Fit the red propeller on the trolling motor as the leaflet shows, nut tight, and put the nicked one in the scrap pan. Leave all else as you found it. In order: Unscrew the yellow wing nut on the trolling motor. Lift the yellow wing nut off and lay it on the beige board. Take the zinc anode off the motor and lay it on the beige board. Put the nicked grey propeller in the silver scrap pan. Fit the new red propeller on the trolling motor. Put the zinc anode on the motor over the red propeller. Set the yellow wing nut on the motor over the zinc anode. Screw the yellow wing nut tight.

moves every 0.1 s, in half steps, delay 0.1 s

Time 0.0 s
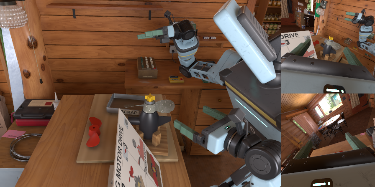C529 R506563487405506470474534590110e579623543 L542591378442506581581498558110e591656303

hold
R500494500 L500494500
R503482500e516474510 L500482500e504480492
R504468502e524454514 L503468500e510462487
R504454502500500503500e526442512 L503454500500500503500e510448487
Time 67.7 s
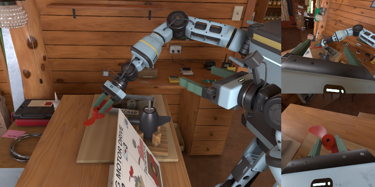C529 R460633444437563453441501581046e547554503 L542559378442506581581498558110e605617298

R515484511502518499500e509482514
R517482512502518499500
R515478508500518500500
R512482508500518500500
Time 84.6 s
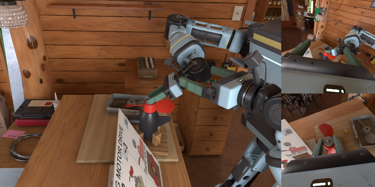C529 R515610429421561506507500600040e545556499 L542559378442506581581498558110e605617298

hold
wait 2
R507492499
R517476499
R514468504495504494500
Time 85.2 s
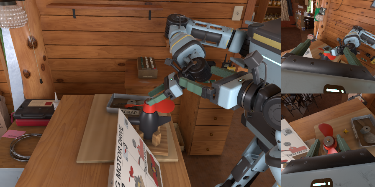C529 R515609429421562506507500600056e545556499 L542559378442506581581498558110e605617298

R494474515487512485500
R464484532478520477492
R436496551472526469500
R420512564471530465500
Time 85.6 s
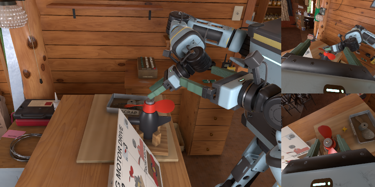C529 R514604432428569506516508598052e548554505 L542559378442506581581498558110e605617298

R416526567471532465500
R421544565473536465500
R430560563477538462500
R443576560478540461500e496528498
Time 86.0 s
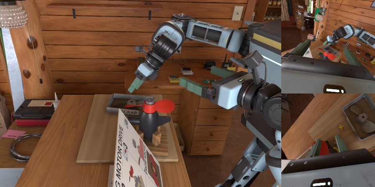C529 R496609446451587504543520588048e553558515 L542559378442506581581498558110e605617298

R455590555482542463500
R471602547486540465500
R487608537489538468500
R496608527491534471500
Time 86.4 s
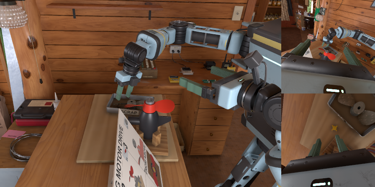C529 R486628457479598502572514568048e551566512 L542559378442506581581498558110e605617298

R503604519495528475500
R506584511497520481500e490536469
R504556505500514490500
R501528502501506494500
